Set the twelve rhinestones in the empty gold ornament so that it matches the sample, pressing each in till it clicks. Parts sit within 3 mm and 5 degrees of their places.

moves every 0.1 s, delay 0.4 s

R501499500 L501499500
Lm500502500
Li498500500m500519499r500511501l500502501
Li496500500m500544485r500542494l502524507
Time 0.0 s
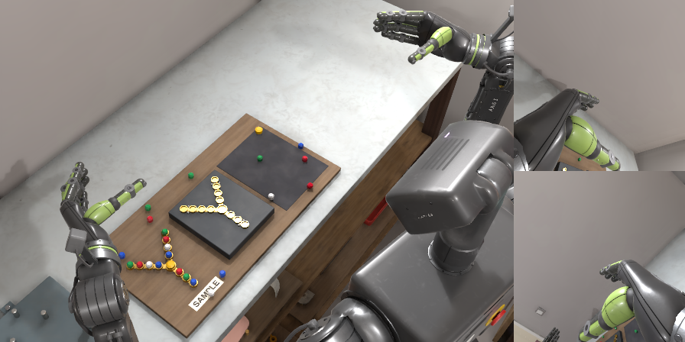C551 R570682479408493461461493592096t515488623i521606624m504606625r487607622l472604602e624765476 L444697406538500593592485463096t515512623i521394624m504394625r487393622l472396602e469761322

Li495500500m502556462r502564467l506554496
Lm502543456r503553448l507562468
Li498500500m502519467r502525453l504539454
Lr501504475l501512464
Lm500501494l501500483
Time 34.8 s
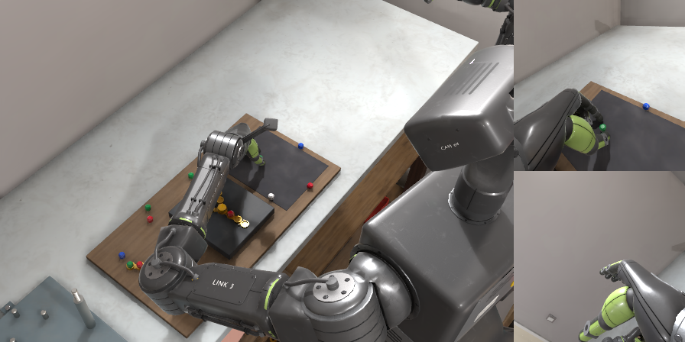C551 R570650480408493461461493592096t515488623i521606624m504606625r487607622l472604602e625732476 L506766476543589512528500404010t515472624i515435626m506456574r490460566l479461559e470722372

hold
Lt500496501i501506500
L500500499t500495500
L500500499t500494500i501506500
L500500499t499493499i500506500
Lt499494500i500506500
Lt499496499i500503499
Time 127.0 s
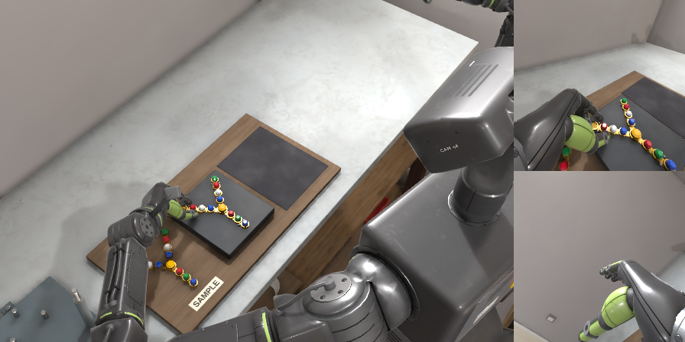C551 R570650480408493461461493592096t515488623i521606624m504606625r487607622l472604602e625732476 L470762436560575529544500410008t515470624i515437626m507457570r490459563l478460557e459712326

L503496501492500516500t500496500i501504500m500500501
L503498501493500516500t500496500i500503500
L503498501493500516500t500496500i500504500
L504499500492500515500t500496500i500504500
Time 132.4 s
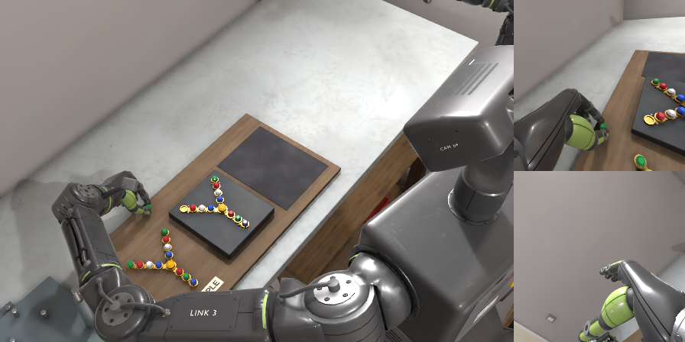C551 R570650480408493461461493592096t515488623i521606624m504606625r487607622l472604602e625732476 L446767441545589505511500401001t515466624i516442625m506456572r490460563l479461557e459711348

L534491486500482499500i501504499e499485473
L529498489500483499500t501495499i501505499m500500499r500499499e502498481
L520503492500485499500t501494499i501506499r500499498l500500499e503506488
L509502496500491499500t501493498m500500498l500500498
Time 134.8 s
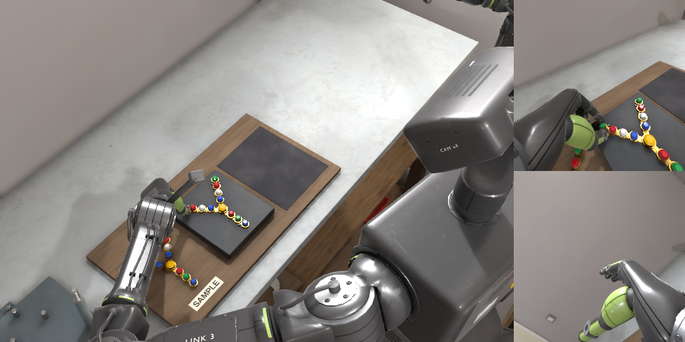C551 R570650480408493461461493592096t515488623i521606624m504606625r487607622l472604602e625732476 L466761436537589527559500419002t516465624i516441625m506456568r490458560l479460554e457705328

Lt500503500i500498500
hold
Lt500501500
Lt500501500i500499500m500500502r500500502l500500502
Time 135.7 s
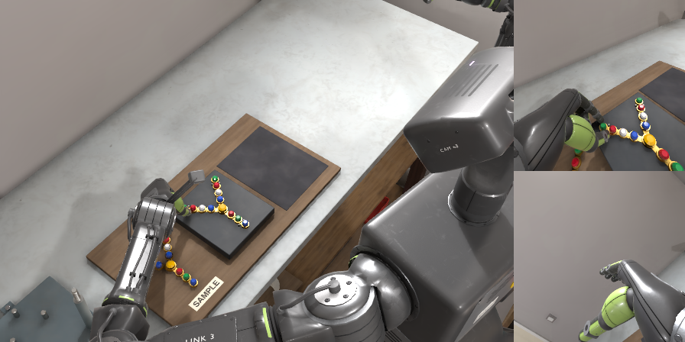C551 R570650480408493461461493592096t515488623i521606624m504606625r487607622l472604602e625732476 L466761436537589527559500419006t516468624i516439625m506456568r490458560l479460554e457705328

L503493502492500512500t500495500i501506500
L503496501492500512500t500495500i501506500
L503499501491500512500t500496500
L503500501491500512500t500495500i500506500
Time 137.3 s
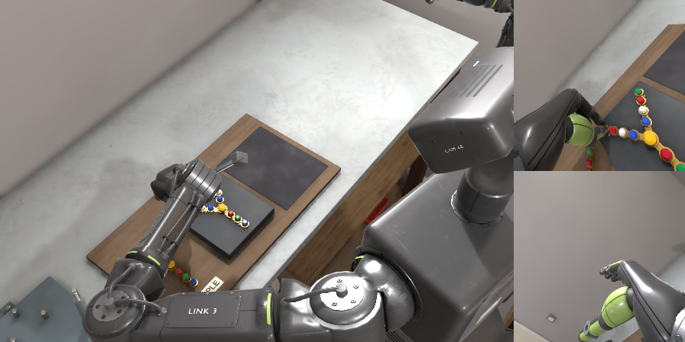C551 R571649479408493461461493592096t515488623i521606624m504606625r487607622l472604602e625732476 L467759438499600502559502419000t514459624i517449625m507457570r491459562l479460556e456703344

L499480496507496494500t501507500i499491501m500500503r500500502l500500502
L501475494511494491500t501519501i498477502m500500506r500502504l501502503
L502472492512493490500t501526500i498469500m500500506r500501506l500501506
L503469490512492489500t500523500m500500506
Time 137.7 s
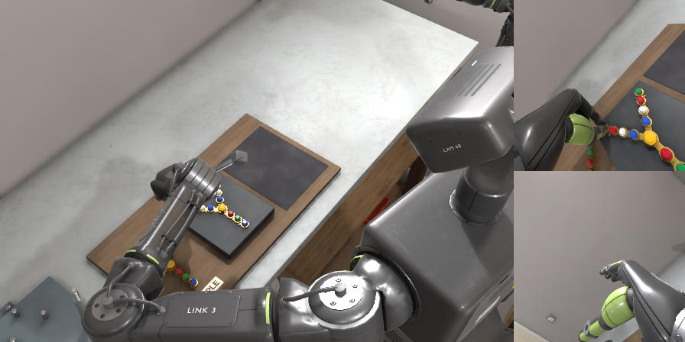C551 R570650480408493461461493592096t515488623i521606624m504606625r487607622l472604602e625732476 L467759438499600500559500419000t514459624i517449625m507456566r490459559l479460553e456703344

L505469488513492488500m500500502r500499503
L507471485513492488500m500500502r500500502l501500501
L509473482513492488500e504491468
L511474480513493489500r500500501
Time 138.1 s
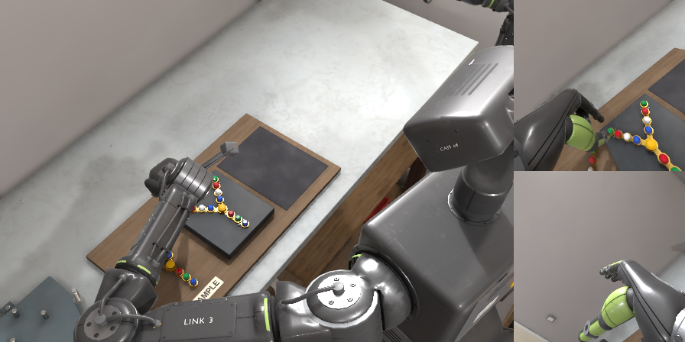C551 R570650480408493461461493592096t515488623i521606624m504606625r487607622l472604602e625732476 L467749436511598514566504425015t515475625i515432627m507457571r490460562l479461556e455701336

L512476479513493489500
L513481478513492489500
L513486478512492489500
L511489481512493489500
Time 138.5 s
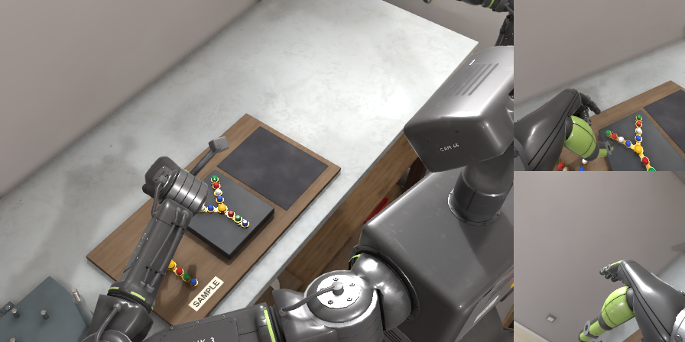C551 R570650480408493461461493592096t515488623i521606624m504606625r487607622l472604602e625732476 L471736431525590535575505435035t515488625i515419625m507457574r490460566l479461559e457698323

L508494485512493489500
L506497490509495492500
L504498495504498496500
hold
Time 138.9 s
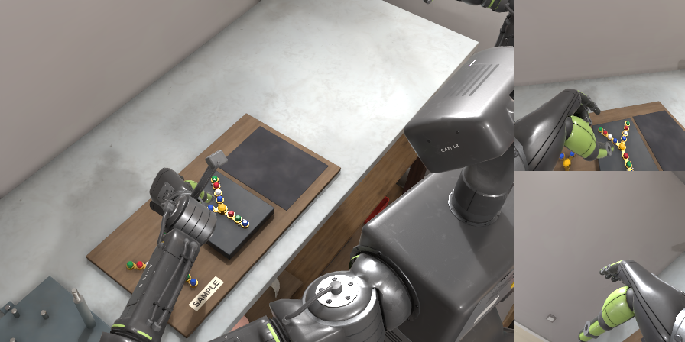C551 R570650480408493461461493592096t515488623i521606624m504606625r487607622l472604602e625732476 L476727422533577555584504445036t515489625i515419625m507457574r490460566l479461559e461695308

hold
L500500500
hold
hold
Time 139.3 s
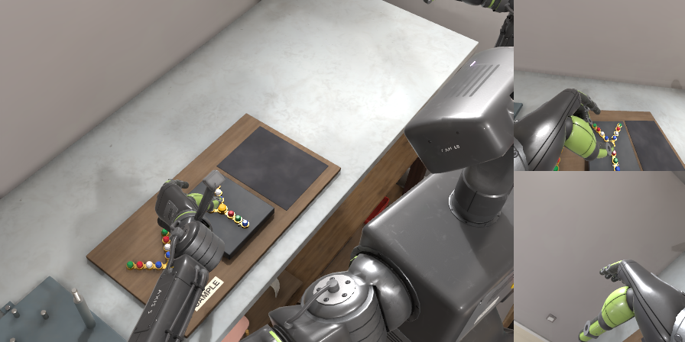C551 R570650479408493461461493592096t515488623i521606624m504606625r487607622l472604602e625732476 L479724418537564567588500452036t515489625i515419625m507457574r490460566l479461559e465693299

L500500500
hold
hold
hold
hold
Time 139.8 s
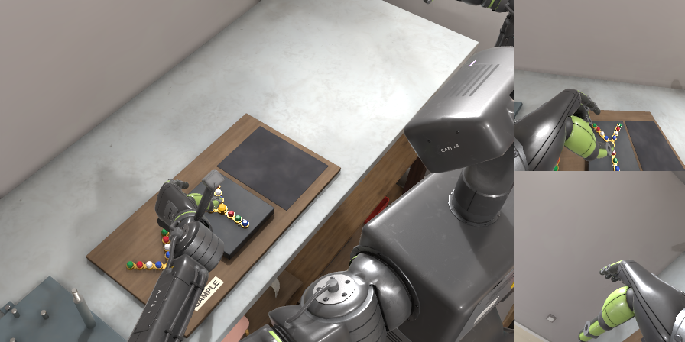C551 R570650479408493461461493592096t515488623i521606624m504606625r487607622l472604602e625732476 L479725418537565567588500452036t515489625i515419625m507457574r490460566l479461559e465693299

hold
hold
hold
hold
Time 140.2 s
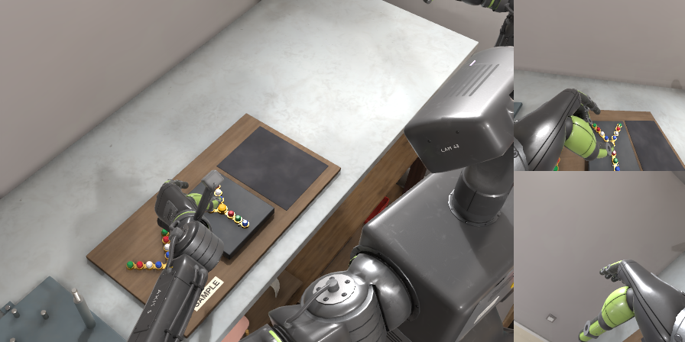C551 R570650480408493461461493592096t515488623i521606624m504606625r487607622l472604602e625732476 L479725418537565567588500452036t515489625i515419625m507457574r490460566l479461559e465693300

hold
hold
hold
hold
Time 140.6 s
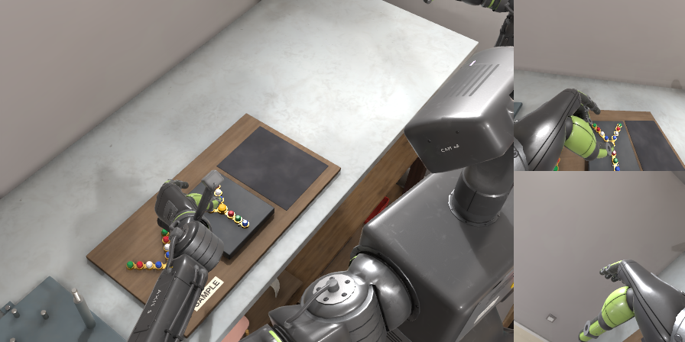C551 R570650480408493461461493592096t515488623i521606624m504606625r487607622l472604602e625732476 L479725418537565567588500452036t515489625i515419625m507457574r490460566l479461559e465693300

done
